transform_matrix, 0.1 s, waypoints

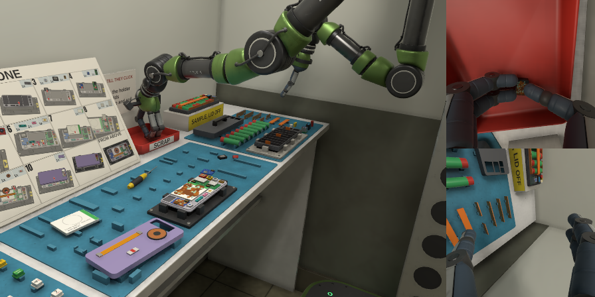R 502 -220 177, 76 0 -64, 64 0 76, 126, tips 0 -75 146, 12 74 147, -12 74 147. L 726 199 5, 0 0 -100, 96 -29 0, 8, tips 0 13 129, 12 -12 131, -12 -12 131. Base. Camera -71 1110 425, 47 -81 -35, -86 -52 6
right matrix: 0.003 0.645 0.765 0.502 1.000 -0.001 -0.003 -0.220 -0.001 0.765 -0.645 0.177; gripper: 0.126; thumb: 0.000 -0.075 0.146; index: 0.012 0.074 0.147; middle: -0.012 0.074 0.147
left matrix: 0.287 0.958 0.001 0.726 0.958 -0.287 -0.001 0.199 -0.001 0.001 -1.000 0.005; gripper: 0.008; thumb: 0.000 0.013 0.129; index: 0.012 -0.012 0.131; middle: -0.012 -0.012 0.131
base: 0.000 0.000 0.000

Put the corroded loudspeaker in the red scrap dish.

right matrix: 0.005 0.643 0.766 0.502 1.000 -0.003 -0.004 -0.219 -0.001 0.766 -0.643 0.178; thumb: 0.000 -0.076 0.146
left matrix: 0.274 0.962 0.003 0.726 0.962 -0.274 -0.001 0.199 0.000 0.003 -1.000 0.009; gripper: 0.010; thumb: 0.000 0.015 0.129; index: 0.012 -0.014 0.131; middle: -0.012 -0.014 0.131
base: 0.000 0.001 0.000
